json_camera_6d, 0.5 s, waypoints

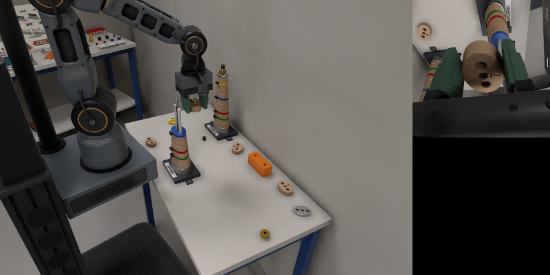R -34 -96 895, 1 83 56, -90 25 -36, 45. Base. Camera 723, 0 -83 -56
{"arm": {"position": [-0.034, -0.096, 0.895], "rotation": [0.443, 0.496, -0.746, -0.896, 0.255, -0.363], "gripper": 0.045}, "base": [0.000, 0.000, 0.000]}

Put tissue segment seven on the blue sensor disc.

{"arm": {"position": [-0.085, -0.142, 0.921], "rotation": [0.443, 0.506, -0.740, -0.897, 0.251, -0.365], "gripper": 0.039}, "base": [0.000, 0.000, 0.000]}
